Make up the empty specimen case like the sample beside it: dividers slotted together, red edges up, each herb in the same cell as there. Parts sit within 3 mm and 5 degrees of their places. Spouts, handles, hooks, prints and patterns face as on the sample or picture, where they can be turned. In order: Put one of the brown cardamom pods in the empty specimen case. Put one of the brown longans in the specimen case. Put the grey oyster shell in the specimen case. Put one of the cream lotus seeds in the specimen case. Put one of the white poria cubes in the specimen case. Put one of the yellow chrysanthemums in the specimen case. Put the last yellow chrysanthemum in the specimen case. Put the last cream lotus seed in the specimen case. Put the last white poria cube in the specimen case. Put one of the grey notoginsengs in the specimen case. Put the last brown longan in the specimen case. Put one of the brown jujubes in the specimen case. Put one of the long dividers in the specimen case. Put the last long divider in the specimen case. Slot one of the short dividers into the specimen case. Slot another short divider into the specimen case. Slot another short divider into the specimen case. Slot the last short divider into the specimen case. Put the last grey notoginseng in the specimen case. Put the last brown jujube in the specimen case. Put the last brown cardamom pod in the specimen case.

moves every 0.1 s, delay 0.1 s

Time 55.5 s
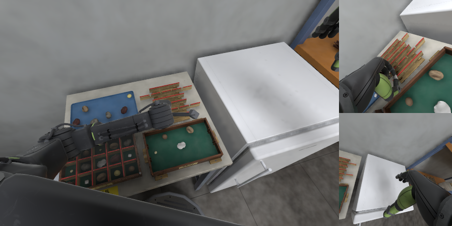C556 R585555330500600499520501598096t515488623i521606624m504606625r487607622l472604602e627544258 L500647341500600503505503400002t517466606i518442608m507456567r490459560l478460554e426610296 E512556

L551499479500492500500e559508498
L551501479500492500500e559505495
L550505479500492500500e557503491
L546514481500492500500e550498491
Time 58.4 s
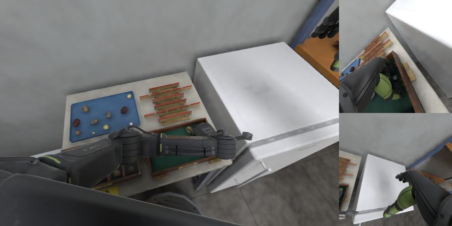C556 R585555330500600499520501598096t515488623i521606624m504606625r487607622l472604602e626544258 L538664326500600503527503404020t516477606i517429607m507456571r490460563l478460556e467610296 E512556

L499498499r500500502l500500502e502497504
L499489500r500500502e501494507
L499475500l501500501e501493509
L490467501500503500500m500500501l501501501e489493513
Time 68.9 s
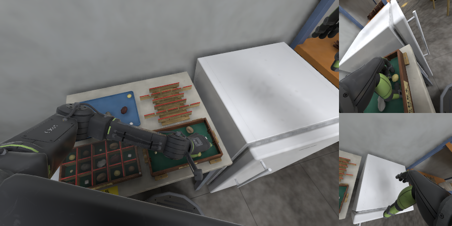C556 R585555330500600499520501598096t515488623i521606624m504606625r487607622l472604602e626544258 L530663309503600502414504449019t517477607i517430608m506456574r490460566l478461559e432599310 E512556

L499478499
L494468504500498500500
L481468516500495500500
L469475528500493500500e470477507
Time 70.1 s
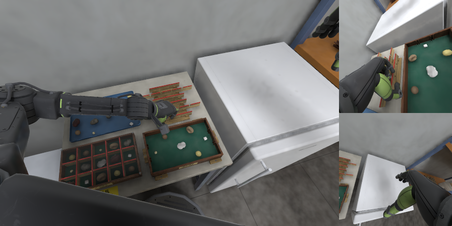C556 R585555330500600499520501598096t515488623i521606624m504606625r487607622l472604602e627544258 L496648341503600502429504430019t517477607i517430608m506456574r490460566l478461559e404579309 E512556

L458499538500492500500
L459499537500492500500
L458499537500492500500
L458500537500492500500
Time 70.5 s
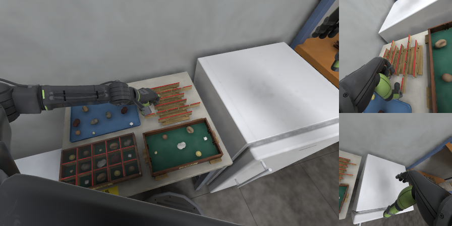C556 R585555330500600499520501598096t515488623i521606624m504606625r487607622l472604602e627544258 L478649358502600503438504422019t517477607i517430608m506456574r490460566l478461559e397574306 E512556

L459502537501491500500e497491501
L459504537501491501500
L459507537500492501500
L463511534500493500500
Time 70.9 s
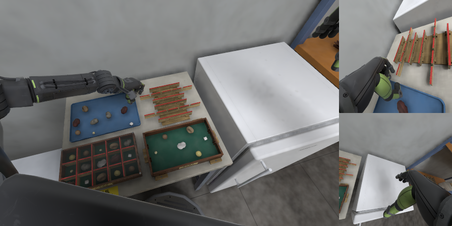C556 R585555330500600499520501598096t515488623i521606624m504606625r487607622l472604602e627544258 L460650375502600503448503415019t517477607i517430608m506456574r490460566l478461559e395569306 E512556

L471514526501494500500
L481512517501496500500
L491506507
hold
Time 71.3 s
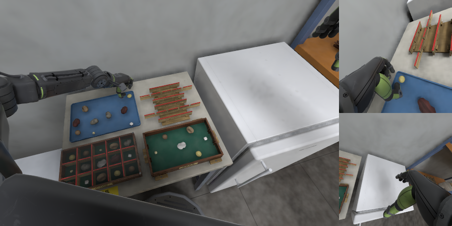C556 R585555330500600499520501598096t515488623i521606624m504606625r487607622l472604602e627544258 L448656387502600503455503411019t517477607i517430608m506456574r490460566l478461559e398571308 E512556

hold
hold
hold
hold
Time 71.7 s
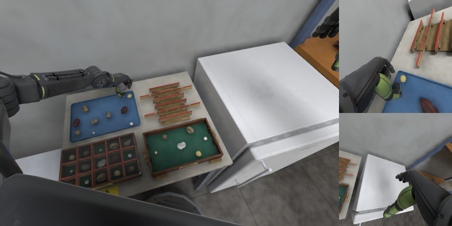C556 R585555330500600499520501598096t515488623i521606624m504606625r487607622l472604602e627544258 L447656387502600503456504410019t517477607i517430608m506456574r490460566l478461559e399571308 E512556

L501499498
hold
hold
L504507497
L507515495
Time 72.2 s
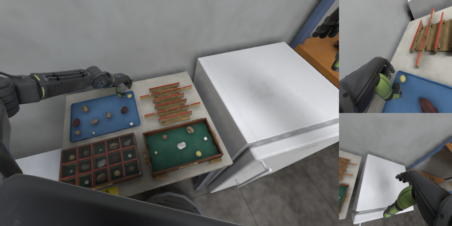C556 R585555330500600499520501598096t515488623i521606624m504606625r487607622l472604602e627544258 L447656387502600503456504410019t517477607i517430608m506456574r490460566l478461559e399571308 E512556

L506514496
L503508498
L500505499500501500500
L498504498
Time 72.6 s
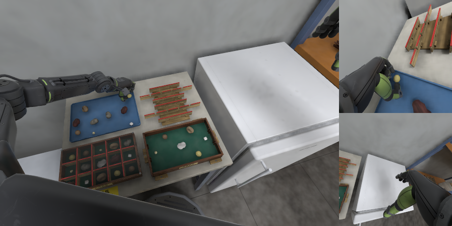C556 R585555330500600499520501598096t515488623i521606624m504606625r487607622l472604602e627544258 L449662386502600503456503410019t517477607i517430608m506456574r490460566l478461559e401575308 E512556

L498502496
L498501494
L498500493
L497501493
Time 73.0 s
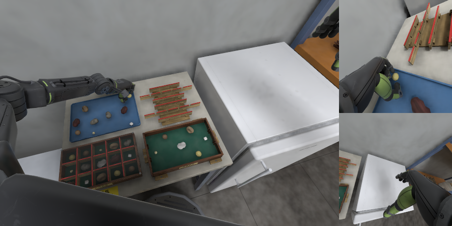C556 R585555330500600499520501598096t515488623i521606624m504606625r487607622l472604602e627544258 L449664385502600503455503411019t517477607i517430608m506456574r490460566l478461559e401575308 E512556

L497501494
L498500494
L498500494
L498500494
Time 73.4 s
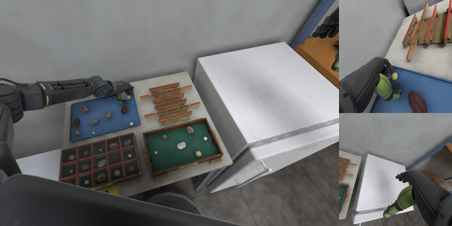C556 R585555330500600499520501598096t515488623i521606624m504606625r487607622l472604602e627544258 L448664382502600503455503411019t517477607i517430608m506456574r490460566l478461559e399575307 E512556

L498500495
hold
hold
Lt500501500
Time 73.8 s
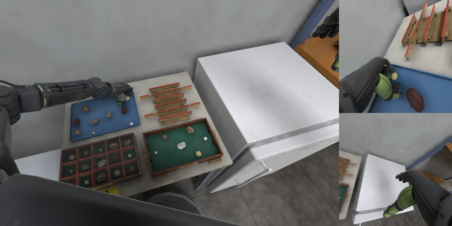C556 R585555330500600499520501598096t515488623i521606624m504606625r487607622l472604602e627544258 L447665381502600503455503411018t517476606i517430608m506456574r490460566l478461559e398576306 E512556

hold
L501499499500501500500
L501500501500504500500e505494506
L501499503500506500500e508492510
L500499503
hold
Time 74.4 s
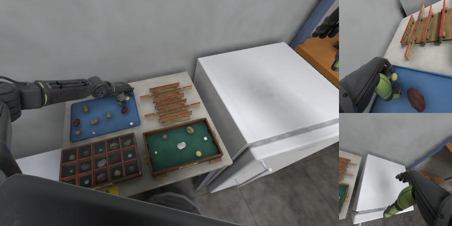C556 R585555330500600499520501598096t515488623i521606624m504606625r487607622l472604602e627544258 L447665382502600502450503413019t517477606i517430608m506456574r490460566l478461559e399574308 E512556

hold
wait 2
L500499499t501495500i501505500
hold
Li501505500
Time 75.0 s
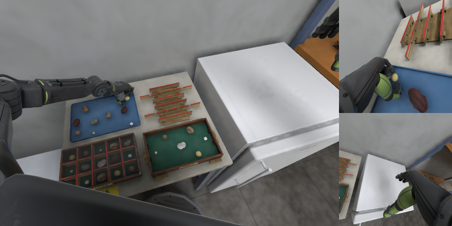C556 R585555330500600499520501598096t515488623i521606624m504606625r487607622l472604602e627544258 L447665382502600502450503414017t517476606i517431608m506456574r490460566l478461559e399573308 E512556

Li500505500
Lt500499500i500505500
Lt500503500i500500499
Li500499499m500500499r500500499l501500499
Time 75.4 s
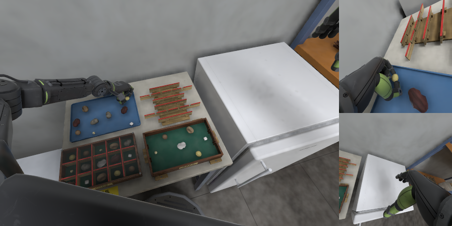C556 R585555330500600499520501598096t515488623i521606624m504606625r487607622l472604602e627544258 L447665382502600503450503414011t517473606i518437608m506456574r490460566l478461559e399573308 E512556

hold
Lt500499500i500502500m500500498
Lt500498500
hold
L500496499
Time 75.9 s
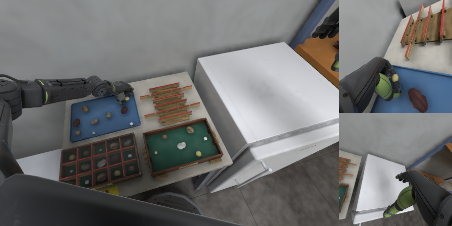C556 R585555330500600499520501598096t515488623i521606624m504606625r487607622l472604602e627544258 L447665382502600502450503414012t517474606i518437607m506456572r490460565l479461558e399573308 E512556

L500492499
L501483499501500500500
L502470497501499500500
L505467490502497500500
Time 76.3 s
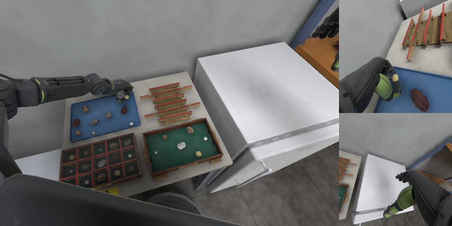C556 R585555330500600499520501598096t515488623i521606624m504606625r487607622l472604602e627544258 L447660382502600503450504414012t517473606i518437608m506456572r490460565l479461558e398572307 E512556

L510475480503495499500
L514482474504493498500e483510479
L518486468505491499500e486514479
L522491460506490499500
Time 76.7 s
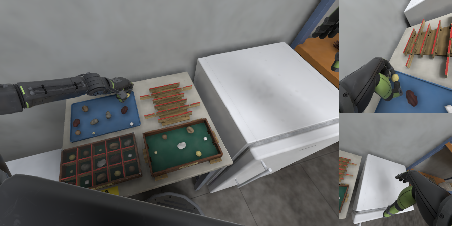C556 R585555330500600499520501598096t515488623i521606624m504606625r487607622l472604602e627544258 L452650374503600508458509410012t517473606i518437608m506456572r490460565l479461558e390571300 E512556

L527494455507489498500
L528498453508489498500
L528499454508489498500
L528500453507489498500
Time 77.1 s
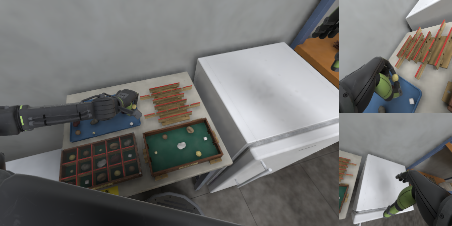C556 R585555330500600499520501598096t515488623i521606624m504606625r487607622l472604602e627544258 L463648355503598520474520406012t517473606i518437608m506456572r490460565l479461558e387579293 E512556

L528501453507489498500e517531497
L528503453508488498500e523536497
L526507455508488499500
L525513456507489499500
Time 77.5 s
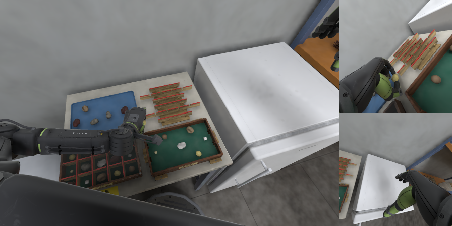C556 R585555330500600499520501598096t515488623i521606624m504606625r487607622l472604602e627544258 L475648336502595531492531405012t517473606i518437608m506456572r490460565l479461558e394592290 E512556

L519519466505492499500
L510523482503496500500
L502521493501499500500
L499514498e503503500
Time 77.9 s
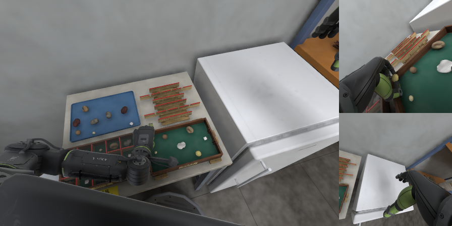C556 R585555330500600499520501598096t515488623i521606624m504606625r487607622l472604602e626544258 L481657325500593537501537407012t517473606i518437608m506456572r490460565l479461558e405607285 E512556

L499508500
hold
hold
hold
hold
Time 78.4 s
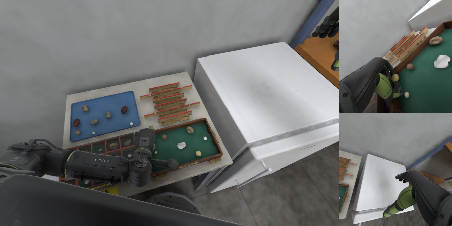C556 R585555330500600499520501598096t515488623i521606624m504606625r487607622l472604602e626544258 L481660324500593537501537407012t518473606i518437608m506456572r490460565l479461558e405608285 E512556

hold
L498499500
hold
Lt499500500
hold
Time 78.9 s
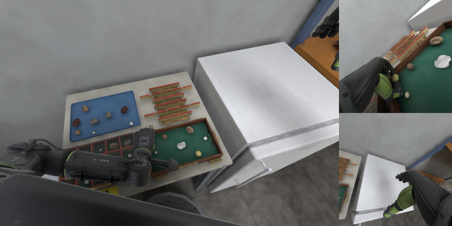C556 R585555330500600499520501598096t515488623i521606624m504606625r487607622l472604602e626544258 L481659325500593537501537407012t518473606i518437608m506456572r490460565l479461558e405607285 E512556

hold
hold
L499498500t500499500i500499500
Lt500502500i500498500
L499497500t500503500i500497500
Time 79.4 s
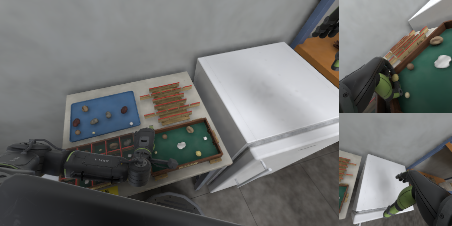C556 R585555330500600499520501598096t515488623i521606624m504606625r487607622l472604602e626544258 L481659325500593537502537407012t518473606i518437608m506456572r490460565l479461558e405607285 E512556

L499494499
L499491499
L499488499
L500487499t499499500i499498500
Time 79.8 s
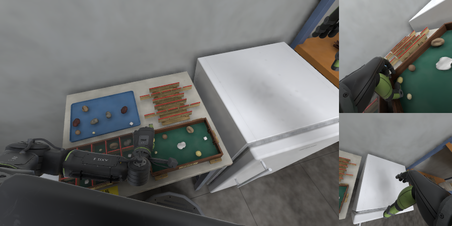C556 R585555330500600499520501598096t515488623i521606624m504606625r487607622l472604602e627544258 L481657325500593537502537407016t518476606i518434608m506456572r490460565l479461558e405607285 E512556

L500491499t499498500m500500501r500500501l500500501
Lm500500502
hold
hold
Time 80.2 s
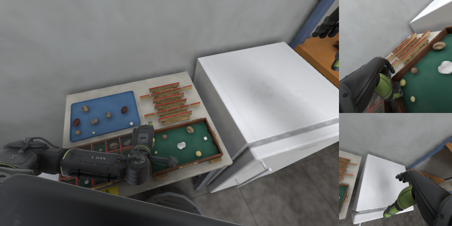C556 R585555330500600499520501598096t515488623i521606624m504606625r487607622l472604602e627544258 L481654325500593537501537407015t517475606i517432608m506457574r490460566l479461559e404606286 E512556

hold
hold
L500499499
hold
L500499499
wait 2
L491499500499507501500t500496500i500504500
L482498502498515503500t501495499i501504499m500500499
L476497503498518503500t500497500i500503500m500500501e464463502
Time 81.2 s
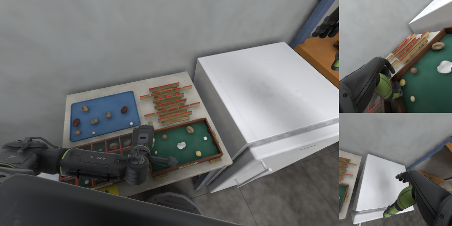C556 R585555330500600499520501598096t515488623i521606624m504606625r487607622l472604602e626544258 L480654325501593537498537407014t517474606i517433608m506456574r490460566l479461559e402605286 E512556

L476498503498519503500t500496498i501505498m500500499r500500499l500500499
L477498503498519503500t501491496i502510495m500500497r500500497l500500497
L478498503497519503500t500501500i500502500m499500500r500500501l500500501
L478498503497518503500i499496502m500500502
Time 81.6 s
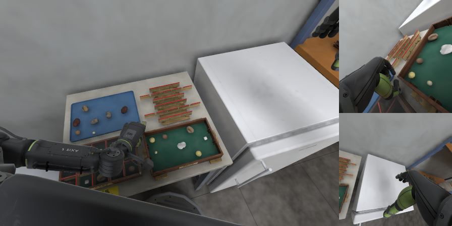C556 R585554330500600499520501598096t515488623i521606624m504606625r487607622l472604602e627544258 L471653326506594533470533411003t518467604i519440605m506457573r490460565l478461558e388589285 E512556

L478498504498518502500i499494503r500500502l500500502
L478498503498519502500t500502501
L479498503498519503500
L479499503498519503500
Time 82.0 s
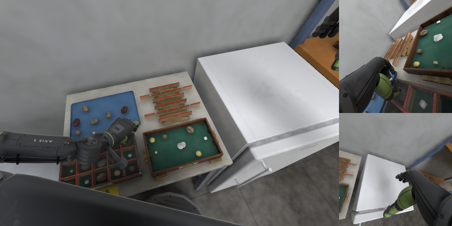C556 R585555330500600499520501598096t515488623i521606624m504606625r487607622l472604602e627544258 L461653328510596528445528422009t518470606i518436607m506457574r490460566l478461560e378574281 E512556

L479499503497519503500
L479499503497518503500
L481499503498518503500
L483500502498516502500
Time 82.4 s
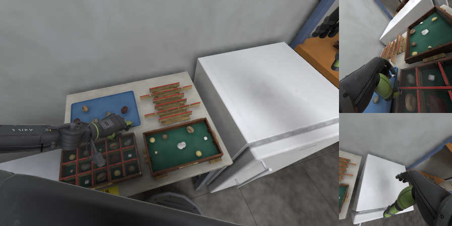C556 R585554330500600499520501598096t515488623i521606624m504606625r487607622l472604602e627544258 L452653330511597522424522439009t518470606i518436608m506457574r490460566l478461560e374565278 E512556

L486499502498514501500
L486499502498514502500
L483500503498515502500e504487512
L480501503498517503500e503493508
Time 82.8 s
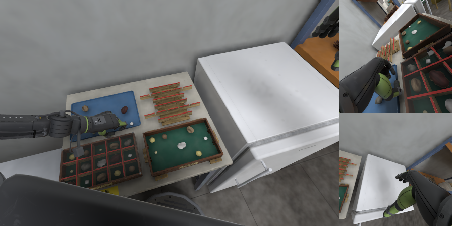C556 R585554330500600499520501598096t515488623i521606624m504606625r487607622l472604602e627544258 L446653331513598516411518458009t518470606i518436608m506457574r490460566l478461560e375558281 E512556

L479502502498519504500e503499506
L479501503498519504500e503501506
L480501503497518503500
L480500503497518503500
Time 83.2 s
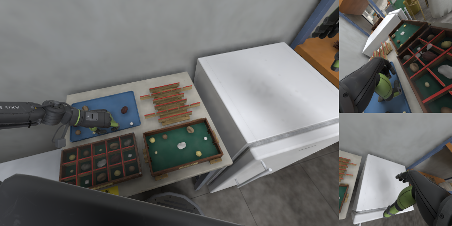C556 R585555330500600499520501598096t515488623i521606624m504606625r487607622l472604602e627544258 L436654332511599510402513484009t518470606i518436608m506457574r490460566l478461560e376556283 E512556

L480500503498519504500
L481501503498519504500
L481502503498519503500e508507512
L480502503498518503500e509508514
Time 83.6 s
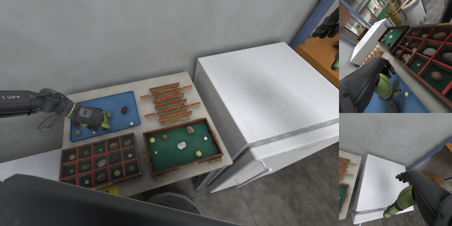C556 R585555330500600499520501598096t515488623i521606624m504606625r487607622l472604602e627544258 L427655334508600504401507511009t518470606i518436608m506457574r490460566l478461560e378557288 E512556

L481502502498518503500
L484500503498516503500
L490500501499509502500
hold
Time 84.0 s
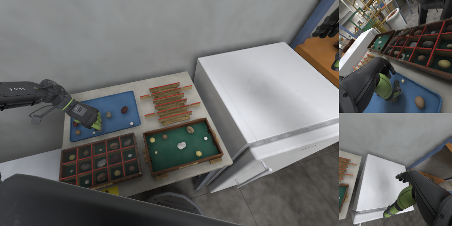C556 R585554330500600499520501598096t515488623i521606624m504606625r487607622l472604602e627544258 L419656335504600499407504536009t518470606i518436608m506457574r490460566l478461560e382559294 E512556

hold
hold
hold
L500507497
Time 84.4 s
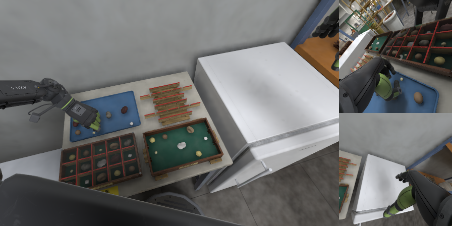C556 R585554330500600499520501598096t515488623i521606624m504606625r487607622l472604602e627544258 L418656335504600499408504538009t518470606i518436608m506457574r490460566l478461560e383559294 E512556

L499515495500501501500
L499514495498502501500
L499508498497504502500
L499504501495507503500
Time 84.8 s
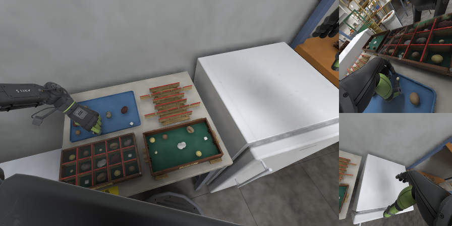C556 R585554330500600499520501598096t515488623i521606624m504606625r487607622l472604602e627544258 L418661334503600498408504540009t518470606i518436608m506457574r490460566l478461560e384562296 E512556

L497502502494508503500
L497501503495506502500
L496501502497503502500
L495501502499501501500
